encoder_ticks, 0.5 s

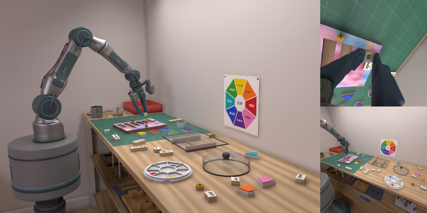R joints -6 25 107 2 28 86, 625 66 78, 34 5 -94, 93 14 34, 24. Torso joints 56. Base. Camera -162 -1612 414, 46 87 -16, 88 -47 -3
1980,2331,3266,2070,2367,3026,24,56,0,0,2048

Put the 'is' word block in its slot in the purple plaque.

1990,2329,3297,2029,2348,3118,14,56,0,0,2048
